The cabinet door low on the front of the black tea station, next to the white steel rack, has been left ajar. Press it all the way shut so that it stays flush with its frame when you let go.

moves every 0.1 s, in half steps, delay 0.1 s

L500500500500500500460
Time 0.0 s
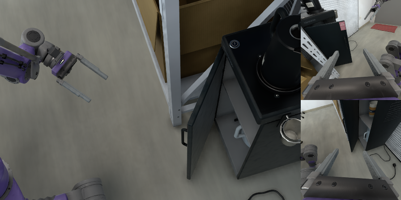C564 R520776284496558582598519491080e450671242 L441761391578539452446503416080e393661365

L511502498501498503460
L530506494501496504460
L551508489502492507460
L569512485505490510460
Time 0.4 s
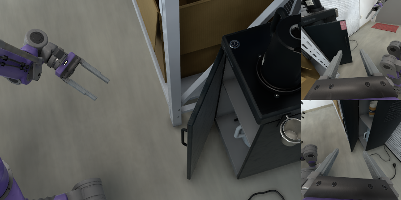C564 R520776284496558582598519491080e450671242 L447762390578542454449502414043e395660362

L581514480507488511460
L590516479504486512471
L595518479505484515500
L597516478505484515500
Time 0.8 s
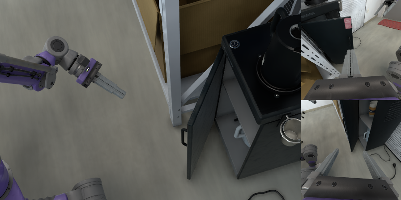C564 R520775284496558582598519491080e450671242 L466765385578551463457501410000e398658353

L595516477506484513500
L595516479506484513500
L597516480506484513500
L597516480506486513500
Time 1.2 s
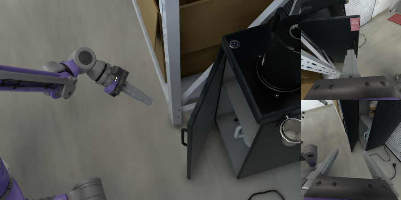C564 R520775284497558582598519491080e450671242 L487769381575560474467501406000e401657347

L590516479506486513500
L581514482504486512500
L567510486503488510500
L551508489504492508500
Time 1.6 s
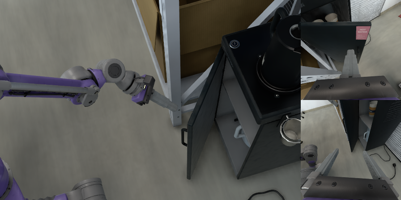C564 R520776284496558582598519491080e450671242 L504772377572568483475501403000e405659344

L532506493
L513502498502498501500
hold
hold
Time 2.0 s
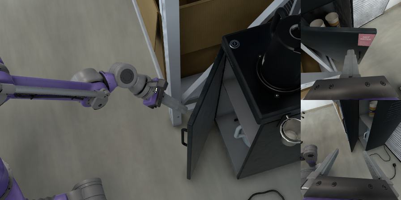C564 R520775284496558582598519491080e450671242 L508772376571569485477502403000e407659344

L501500498
L508500496498498499500
L515500493498496499500
L523500489500494500500
L528500487501494498500
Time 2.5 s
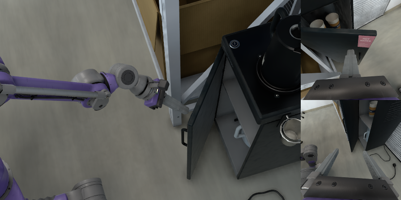C564 R520775284496558582598519491080e450671242 L510772375571569485479501402000e407660344

L535500485501492498500
L542500483501492498500
L549500482501490498500
L553500483499490497500
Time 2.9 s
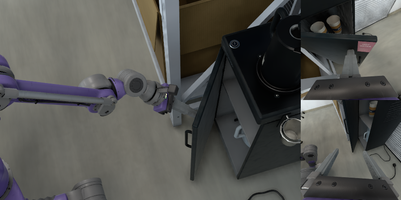C564 R520775284496558582598519491080e450671242 L518772372573568490484502401000e410661343

L559500485499488497500
L564500487501488496500
L565498490501488496500
L561500495499488497500
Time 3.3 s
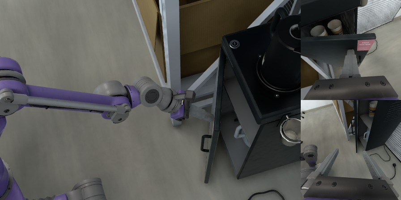C564 R520775284497558582598519491080e450671242 L530772368574567496492502400000e415664342

L556500499499488497500
L552500502501490498500
L545500504501490498500
L539500503499492497500
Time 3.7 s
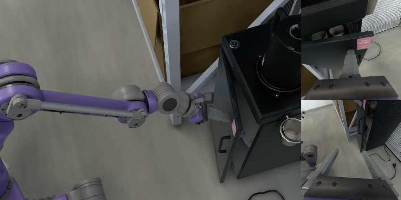C564 R520775284497558582598519491080e450671242 L544772368575566503502502400000e422669342

L532500505501494498500
L528500506501494498500
L522500504
L518500504
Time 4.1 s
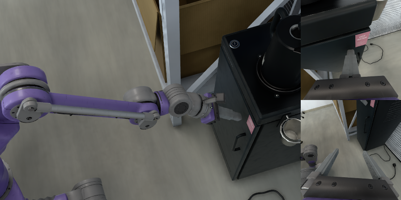C564 R520776284496558582598519491080e450671242 L551772369576565506507502400000e425672342

L513500505
L509500503
L508500503
hold
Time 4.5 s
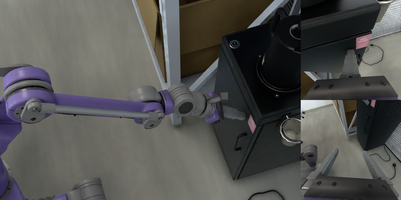C564 R520775284497558582598519491080e450671242 L552772369576565506507502400000e425673342

hold
L488498498
L469496493501500498540
L441490487501500498540
L425482484500500500540
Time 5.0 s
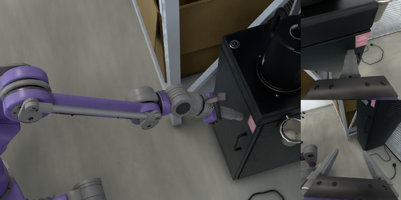C564 R520776284496558582598519491080e450671242 L549772369576565506507502400002e424671342

L421476484500500500540
L426474488500500500540
L439476493500500500535
L457482495
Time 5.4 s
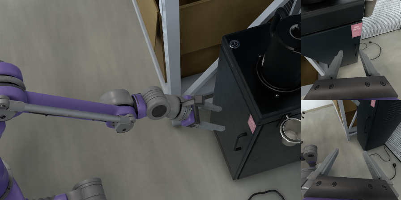C564 R520775284496558582598519491080e450671242 L532767365576564506507502400067e410660338

L479490499
L494496500
L500500500
hold
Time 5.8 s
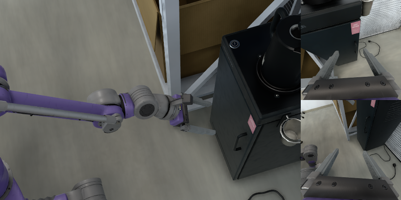C564 R520776284496558582598519491080e450671242 L527765365576564506507502400080e408658338

hold
hold
hold
hold
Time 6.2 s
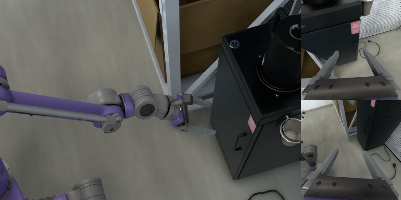C564 R520775284496558582598519491080e450671242 L527765365576564506507502400080e408658338

hold
hold
hold
hold
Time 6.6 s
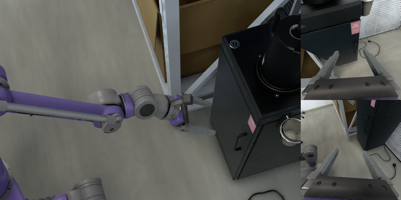C564 R520775284496558582598519491080e450671242 L527765365576564506507502400080e408658338

done
